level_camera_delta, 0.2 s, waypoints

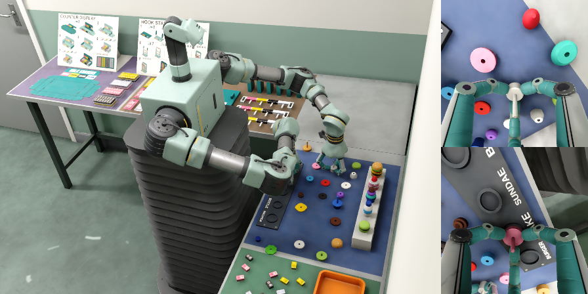R 118 1245 1330, 0 100 0, -13 0 99, 29, tips 0 -25 133, 18 11 133, -19 11 133. L 300 1254 1367, 0 100 1, 61 0 79, 22, tips 0 20 132, 16 -9 132, -16 -9 132. Base. Camera 1262, -7 62 78, 99 11 0

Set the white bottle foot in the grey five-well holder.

R500500500500499500485t500508495i490494495m510495494 L500500500500500500485t500491495i489506492m513507491 B500500500
